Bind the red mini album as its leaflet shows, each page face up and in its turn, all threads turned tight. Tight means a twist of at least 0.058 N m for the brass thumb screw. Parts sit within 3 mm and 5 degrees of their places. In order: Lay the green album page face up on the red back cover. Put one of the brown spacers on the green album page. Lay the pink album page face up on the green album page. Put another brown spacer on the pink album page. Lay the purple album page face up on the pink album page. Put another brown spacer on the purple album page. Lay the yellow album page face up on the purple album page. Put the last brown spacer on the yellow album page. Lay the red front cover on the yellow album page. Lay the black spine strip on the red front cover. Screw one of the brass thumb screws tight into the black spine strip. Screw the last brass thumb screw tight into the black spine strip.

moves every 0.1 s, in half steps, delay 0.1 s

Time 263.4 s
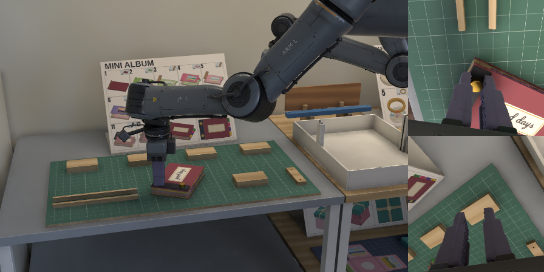C521 R552627660483599504595517475022e643598626 L470662578500600500513500599015e524586526

L500500500500606500510
L500500500500566500509
hold
hold
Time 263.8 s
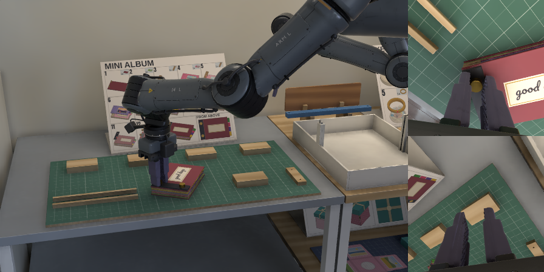C521 R552627660483598504595517475022e642598626 L470662578500600500569500572024e519581523

L498500500500492500500
L498500502500450500500
L500500502500406500500e525522512
L502500500500388500500
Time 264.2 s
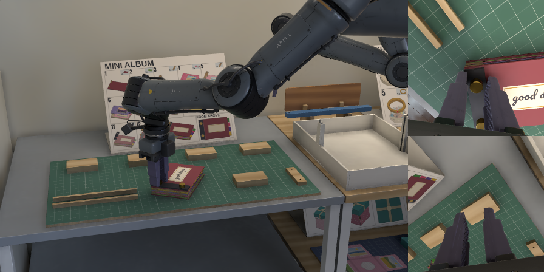C521 R552627660483598504595517475022e642598626 L470662578500600500548500588024e519582524

L502500500498384500500
L498498500498384500500
L498498500500384502500e538528521
L502498500500384502500
